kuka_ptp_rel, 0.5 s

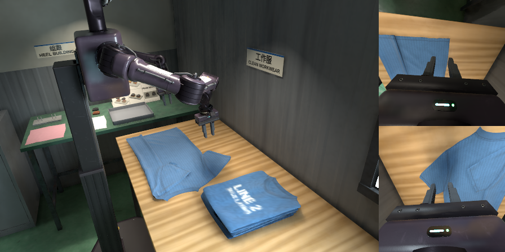R joints 66 40 -85 94 -76 -23 49, 477 -165 211, 9 0 -100, -100 -1 -9, 30. L joints 47 71 -67 100 -70 -18 24, 431 366 212, 8 0 -100, 100 2 8, 31. Torso joints 945. Base. Camera -27 -1240 842, 31 84 -44, 92 -38 -6

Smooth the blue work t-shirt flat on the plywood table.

R: PTP_REL {A1 0.58, A2 -0.01, A3 0.05, A4 0.19, A5 -0.57, A6 0.44, A7 0.38}
R: GRIP(30.8)
L: PTP_REL {A1 0.56, A2 0.04, A3 0.24, A4 0.20, A5 -0.87, A6 0.24, A7 0.36}
SET_torso({t1 -23.3})
